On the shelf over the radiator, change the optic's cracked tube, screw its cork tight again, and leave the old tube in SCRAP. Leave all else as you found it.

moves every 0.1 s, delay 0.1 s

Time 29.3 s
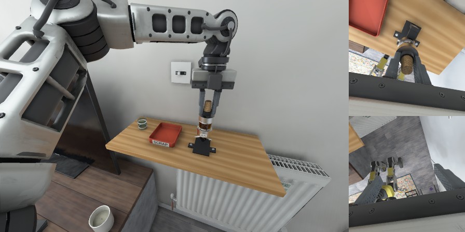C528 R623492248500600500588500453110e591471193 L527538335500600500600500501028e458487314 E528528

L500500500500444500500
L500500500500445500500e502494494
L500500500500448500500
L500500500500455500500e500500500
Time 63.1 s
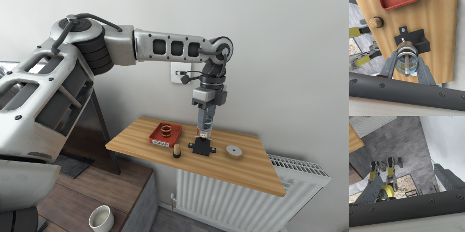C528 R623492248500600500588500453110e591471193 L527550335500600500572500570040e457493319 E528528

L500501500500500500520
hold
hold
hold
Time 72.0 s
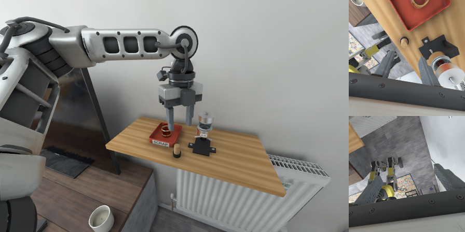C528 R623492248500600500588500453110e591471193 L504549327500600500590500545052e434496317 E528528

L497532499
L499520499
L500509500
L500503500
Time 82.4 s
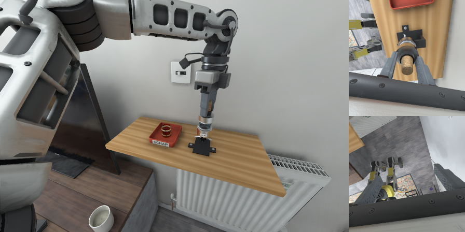C528 R623492248500600500588500453110e591471193 L527538335500600500555500583039e460482309 E528528

L500500499500528500500
L500500499500548500500
L500500499500554500500
L500500499499555500500
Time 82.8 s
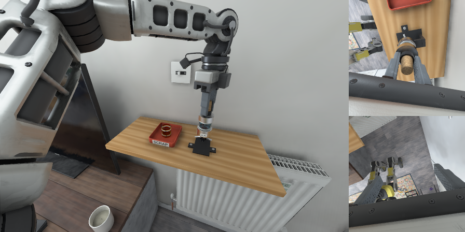C528 R623492248500600500588500453110e591471193 L527538335500600501573500568029e459483311 E528528

L500500499499556500500
L500500499500556500500e498509508
L500500499500556500500
L500500499500555500500
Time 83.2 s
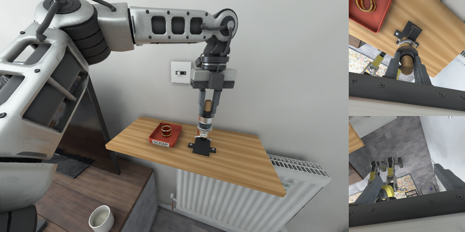C528 R623492248500600500588500453110e591471193 L527538335500600501600500492029e458488315 E528528

L500500499500555500500
L500500499500556501500e500509506
L500500499500556501500
L500500499500556500500
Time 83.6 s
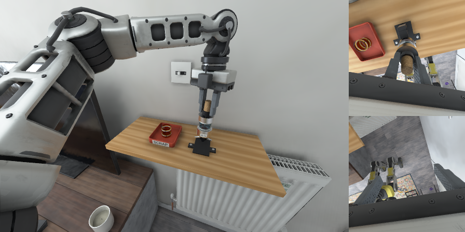C528 R623492248500600500588500453110e591471193 L527538335500600500561500421029e457493318 E528528

L500500499500556500500
L500500499500556500500e501507504
L500500499500555500500
L500500499500555500500
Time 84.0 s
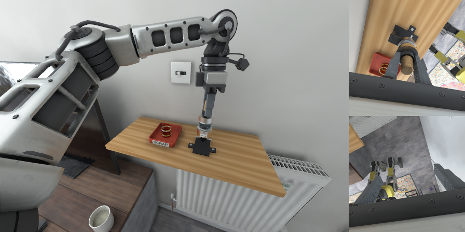C528 R623492248500600500588500453110e591471193 L527538335500600500482500402028e457497321 E528528

L500500499500556500500
L500500499500556500500
L500500499500556500500e501506503
L500500499500556500500
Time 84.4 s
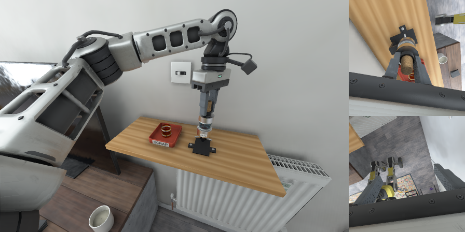C528 R623492248500600500588500453110e591471193 L527538335500600500415500447028e458501323 E528528

L500500499500555500500
L500500499500552500500e501503501
L500500499500546500500e500496498
L500500499500528500500
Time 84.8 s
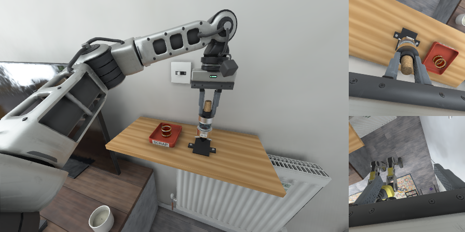C528 R623492248500600500588500453110e591471193 L527538335500600500403500525028e458503324 E528528

L500500499500510500500
hold
hold
L500500499500481500511
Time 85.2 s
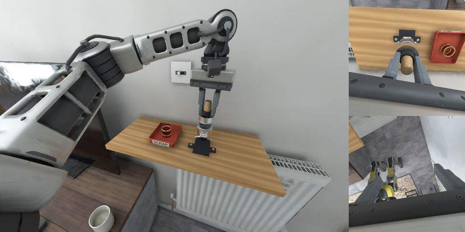C528 R623492248500600500588500453110e591471193 L527538335500600500413500549028e458502324 E528528

L500500499500461500500
L500500499500451500500e499491496
L500500500500448500500
L500500501500447500500
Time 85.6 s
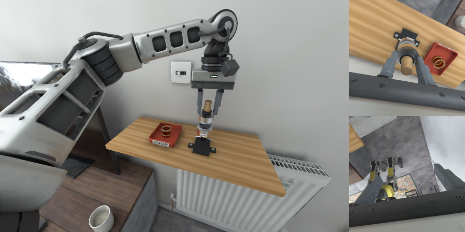C528 R623492248500600500588500453110e591471193 L527538335500600500400500504039e458500323 E528528

L500501500500447500500
L500500500500446500500e499490495
L500500500500446500500
L500499500500447500500
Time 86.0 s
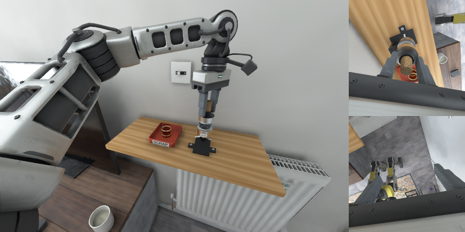C528 R623492248500600500588500453110e591471193 L527539335500600500427500431039e458497321 E528528

L500500500500447500500
L500500501500447500500e499489493
L500500500500447500500
L500499500501446500500
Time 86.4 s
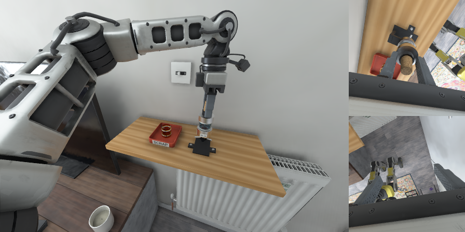C528 R623492248500600500588500453110e591471193 L527539335500600500499500400039e457493319 E528528

L500500500501446500500
L500500500500447500500
L500500500500447500500e501489491
L500500500500447500500
